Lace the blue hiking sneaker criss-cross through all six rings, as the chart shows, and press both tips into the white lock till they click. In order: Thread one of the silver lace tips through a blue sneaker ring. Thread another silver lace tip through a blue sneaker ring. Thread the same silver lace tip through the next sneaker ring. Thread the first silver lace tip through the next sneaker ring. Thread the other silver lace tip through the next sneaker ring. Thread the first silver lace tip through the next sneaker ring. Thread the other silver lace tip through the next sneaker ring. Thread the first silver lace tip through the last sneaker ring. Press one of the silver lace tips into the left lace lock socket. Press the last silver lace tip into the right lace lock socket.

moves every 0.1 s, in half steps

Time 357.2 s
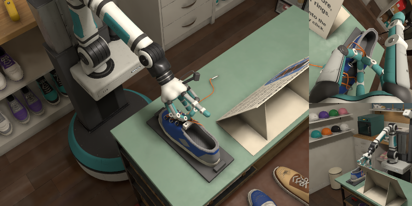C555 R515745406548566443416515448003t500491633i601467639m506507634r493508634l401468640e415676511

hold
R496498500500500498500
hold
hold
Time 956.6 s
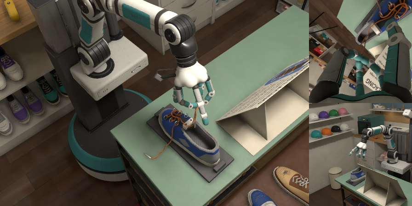C555 R520716399518590460586505550000t500494635i589471645m504504636r493505634l411471645e435680492

R489502527497496510500
R487500525496498508500
R485500523496498506500
R485500523498498506500
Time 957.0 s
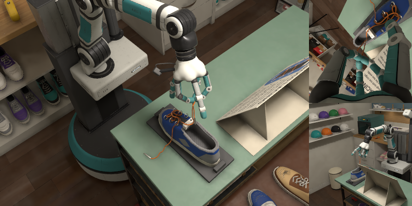C555 R518717404513590458585512552000t500494635i589471645m504504636r493505634l411471645e433679495

R483498523498498506500
R487500521500500506500
R487502517500500504500
R489506511502500504500
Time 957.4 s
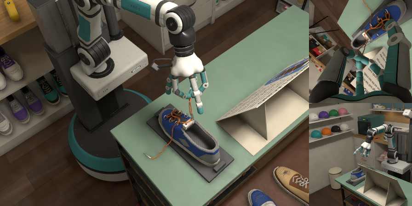C555 R515718408510590457584515552000t500494635i589471645m504504636r493505634l411471645e431678498

R490506509502500504500
R492508506504500504500
R492506506
R494504504502500502500
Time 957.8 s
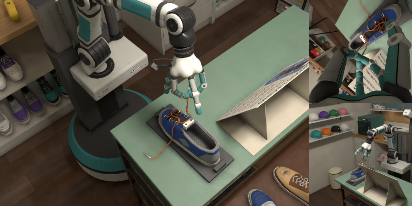C555 R514720410508591459584516552000t500494635i589471645m504504636r493505634l411471645e431678498

R494502502502500502500
hold
R496500500
hold
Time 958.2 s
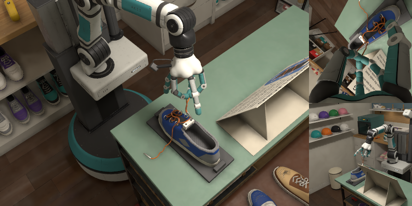C555 R514720410507591460584516553000t500494635i589471645m504504636r493505634l411471645e431678498

hold
hold
hold
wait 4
R496496500500500498500
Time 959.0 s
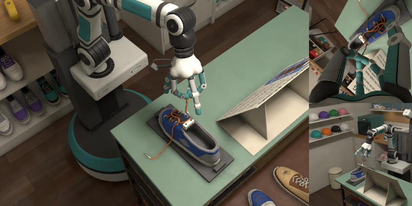C555 R514720410507591460584516553000t500494635i589471645m504504636r493505634l411471645e431678498

R496490500500508494500
R494484500499516486500
R492474498499528476500
R490464499498538470500
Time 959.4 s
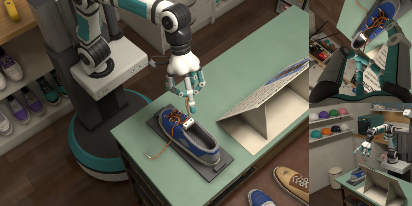C555 R513717410512590458591507541000t500494635i589471645m504504636r493505634l411471645e429677500

R490460499500544464500
R492458498502548460500
R492464500506556458500
R492476500512562457500
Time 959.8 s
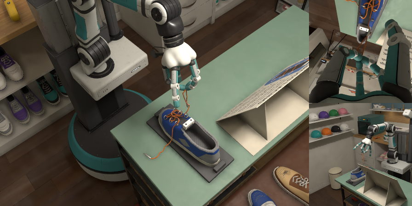C555 R512708410522586453597475498000t500494635i589471645m504504636r493505634l411471645e424676503

R492488502516566459500
R494496504518572459500
R496500504520576457500
R494502504522578457500
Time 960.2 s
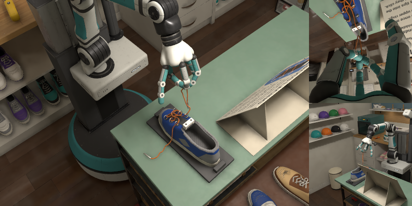C555 R512708410523585453568451445000t500494635i589471645m504504636r493505634l411471645e422676505

R494504504522576459500
R494504504520570465500
R496508502517550475500
R496512500511528487500
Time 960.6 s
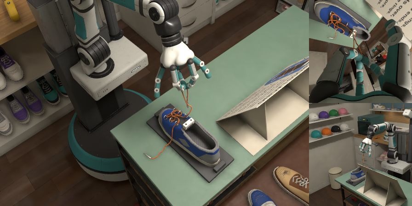C555 R511709411522586455524450417000t500494635i589471645m504504636r493505634l411471645e422676505

R496516498508512498500
R496518498506502502500
R496520496504500504500
R496520498504500506500
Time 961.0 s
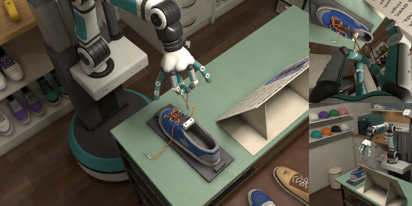C555 R511714411519589458522454414000t500494635i589471645m504504636r493505634l411471645e424676503

R496518498504500504500
R496516498504500504500
R496512498
R498508500502500502500
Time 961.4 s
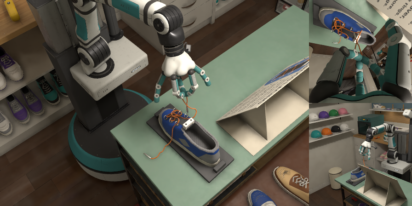C555 R511718410516590460523457413000t500494635i589471645m504504636r493505634l411471645e425676502

hold
hold
hold
hold
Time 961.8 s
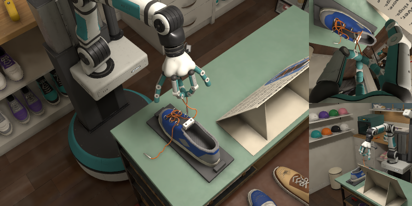C555 R511718410516590461523458412000t500494635i589471645m504504636r493505634l411471645e425676502

hold
hold
hold
hold
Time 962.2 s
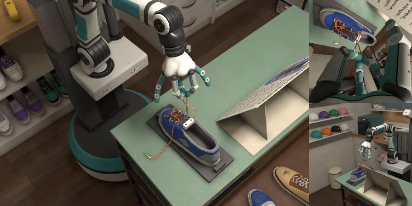C555 R511718410516590461523458412000t500494635i589471645m504504636r493505634l411471645e425676502

hold
R496498500500498500500
R496498498498490504500
R498498498496482508500
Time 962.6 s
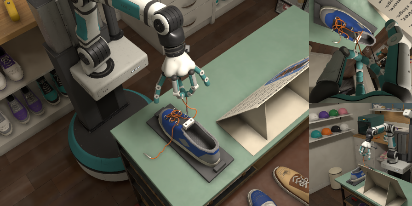C555 R511718410516590461529457414000t500494635i589471645m504504636r493505634l411471645e425676502

R500498500493466514500
R500496500491454522500
R500496500489448527500
R502498498489444527500
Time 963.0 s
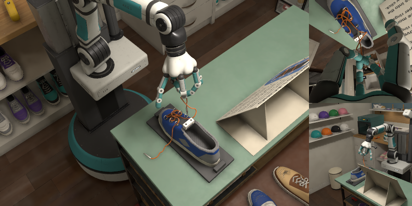C555 R511718410515590460564460434000t500494635i589471645m504504636r493505634l411471645e426677501

R500496498489444527500
R500496498489444527500
R500498500491444526500
R500498500491444526500
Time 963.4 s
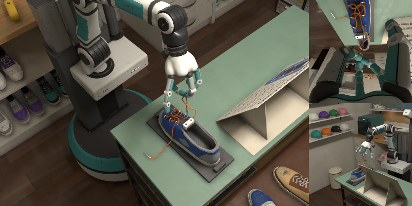C555 R512717410514590459592473471000t500494635i589471645m504504636r493505634l411471645e427677501

R500500500491446526500
R500500500491450526500
R500500502491448528500
R502500504491446528500
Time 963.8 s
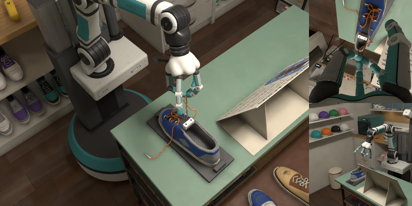C555 R513718410511590458599494512000t500494635i589471645m504504636r493505634l411471645e428677500

R502500502493446528500
R500500502494446530500
R500502502493446528500
R500502502495450526500
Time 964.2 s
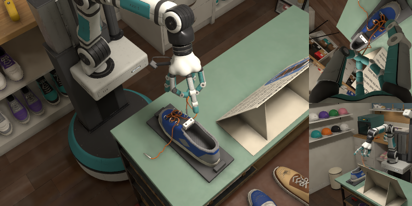C555 R514718410508590458587514547000t500494635i589471645m504504636r493505634l411471645e430677499

R500500500495462520500
R500498500497474512500
R496498502498488506500
hold
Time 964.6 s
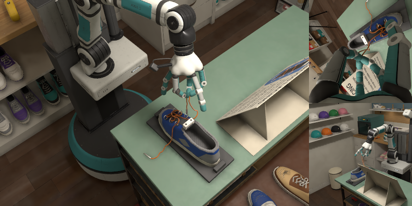C555 R514719410507590458573524564000t500494635i589471645m504504636r493504634l411471645e430678499

R496498500500500500500
R498498500
hold
hold
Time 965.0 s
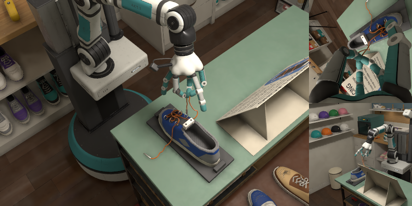C555 R514719410507590458573524564000t500494635i589471645m504504636r493504634l411471645e430678499

hold
hold
hold
hold
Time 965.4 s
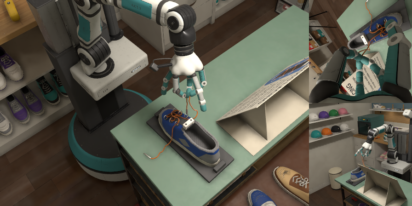C555 R514719410507590458573524564000t500494635i589471645m504504636r493504634l411471645e430678499

R496500500
hold
R496504500
R496506502
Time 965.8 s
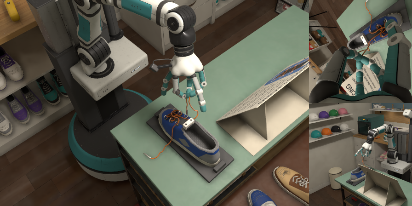C555 R514719410507590458573524564000t500494635i589471645m504504636r493504634l411471645e430678499

R496508502
R498508502
R498508500
R496508500
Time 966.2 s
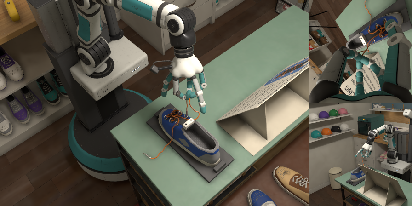C555 R514722411507590458573524564000t500494635i589471645m504504636r493504634l411471645e430678499

R496508502
R496506502
R496504500
R496502500
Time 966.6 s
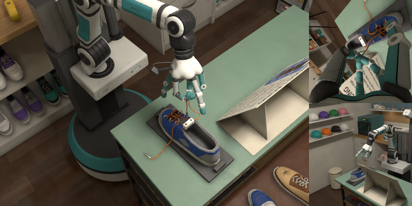C555 R514724411507590458573524564000t500494635i589471645m504504636r493504634l411471645e430677500

hold
hold
hold
hold
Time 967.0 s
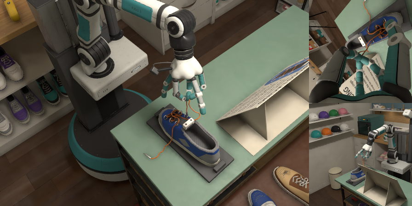C555 R514724411507590458573524564000t500494635i589471645m504504636r493504634l411471645e430677500

hold
R496500500
hold
R496500502
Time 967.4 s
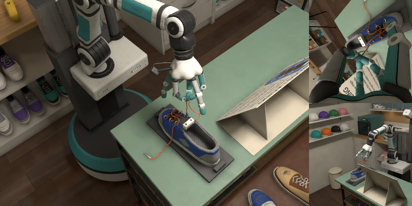C555 R514724411507590458573524564000t500494635i589471645m504504636r493504634l411471645e430677500

R496500502
R496502502
R496502500
R496502500
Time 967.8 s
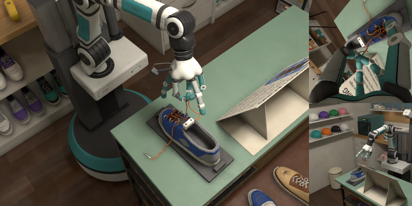C555 R514725411507590458573524564000t500494635i589471645m504504636r493504634l411471645e429677500

hold
R498500500
R498502500
hold
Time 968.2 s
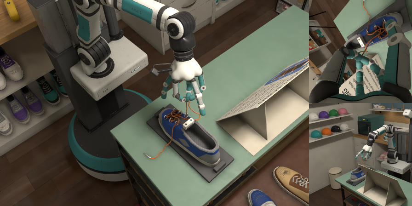C555 R514726411507590458573524564000t500494635i589471645m504504636r493504634l411471645e429677500

R496500500
hold
hold
hold
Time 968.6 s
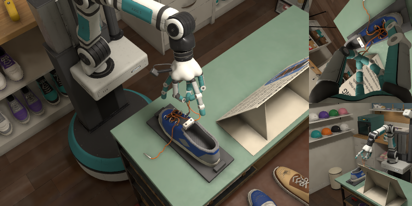C555 R514726411507590458573524564000t500494635i589471645m504504636r493504634l411471645e429677500

hold
hold
hold
hold
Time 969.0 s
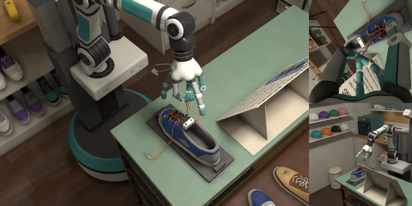C555 R514726411507590458573524564000t500494635i589471645m504504636r493504634l411471645e429677500

hold
hold
hold
hold
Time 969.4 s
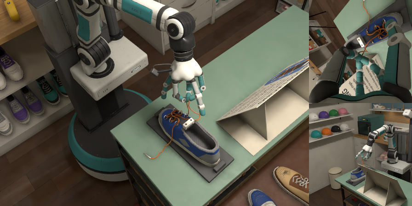C555 R514726411507590458573524564000t500494635i589471645m504504636r493504634l411471645e429677500

hold
hold
hold
hold
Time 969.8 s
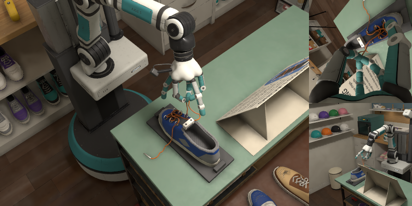C555 R514726411507590458573524564000t500494635i589471645m504504636r493504634l411471645e429677500

hold
hold
hold
hold
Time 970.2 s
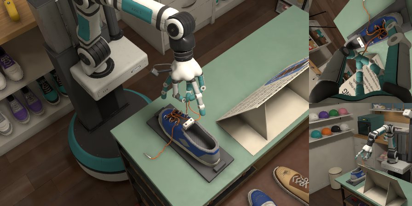C555 R514726411507590458573524564000t500494635i589471645m504504636r493504634l411471645e429677500

hold
hold
hold
hold
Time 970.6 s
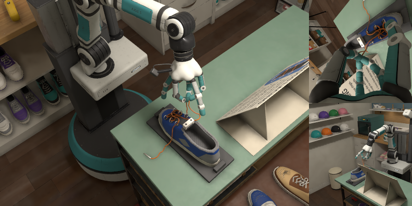C555 R514726411507590458573524564000t500494635i589471645m504504636r493504634l411471645e429677500

hold
hold
hold
hold
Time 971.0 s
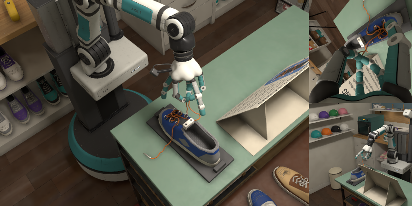C555 R514726411507590458573524564000t500494635i589471645m504504636r493504634l411471645e429677500

hold
hold
hold
hold
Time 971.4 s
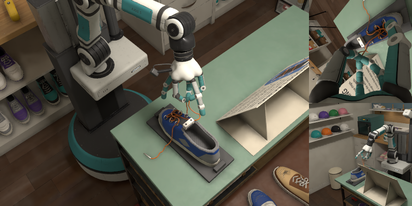C555 R514726411507590458573524564000t500494635i589471645m504504636r493504634l411471645e429677500

hold
hold
hold
hold
